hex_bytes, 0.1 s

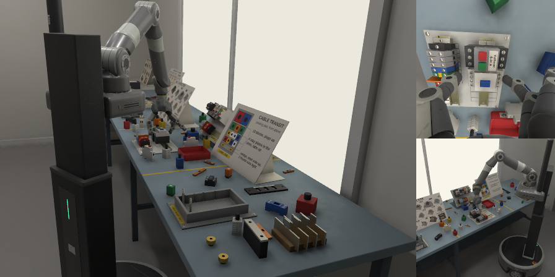R -241 532 1890, 1 100 0, 93 -1 37, 89, tips 0 -65 177, 30 122 159, 0 47 178, -30 122 159. Base. Camera 608, 1 29 96, 100 -3 0

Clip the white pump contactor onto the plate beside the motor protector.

80280077580080080064A80086E7F880085D7BE80082D7FF8008557AC800800800
